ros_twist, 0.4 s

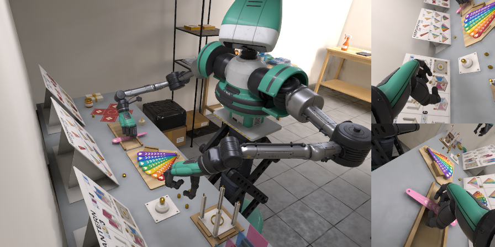R 430 -351 16, 0 2 -100, -1 100 2, 20, tips 17 23 106, 17 72 108, 6 44 74, -10 41 66, -22 39 59. L 513 279 202, 30 4 -95, -49 86 -12, 19, tips 16 -23 106, 17 -71 108, 7 -43 74, -10 -40 66, -22 -39 59. Base. Camera 800 743 747, -47 -73 -49, -86 51 6

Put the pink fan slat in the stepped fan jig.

right_twist: {linear: {x: 0.000, y: 0.000, z: -0.013}, angular: {x: 0.00, y: 0.00, z: 0.00}}
right_gripper: {position: 0.020}
right_thumb: {thumb_x: 0.000, thumb_y: 0.000, thumb_z: 0.000}
right_index: {index_x: 0.000, index_y: 0.000, index_z: 0.000}
right_middle: {middle_x: 0.000, middle_y: 0.000, middle_z: 0.000}
right_ring: {ring_x: 0.000, ring_y: 0.000, ring_z: 0.000}
right_little: {little_x: 0.000, little_y: 0.000, little_z: 0.000}
left_twist: {linear: {x: 0.000, y: 0.000, z: 0.000}, angular: {x: 0.00, y: 0.00, z: 0.00}}
left_gripper: {position: 0.020}
left_thumb: {thumb_x: 0.000, thumb_y: 0.000, thumb_z: 0.000}
left_index: {index_x: 0.000, index_y: 0.000, index_z: 0.000}
left_middle: {middle_x: 0.000, middle_y: 0.000, middle_z: 0.000}
left_ring: {ring_x: 0.000, ring_y: 0.000, ring_z: 0.000}
left_little: {little_x: 0.000, little_y: 0.000, little_z: 0.000}
cmd_vel: {linear: {x: 0.000, y: 0.000}, angular: {z: 0.000}}
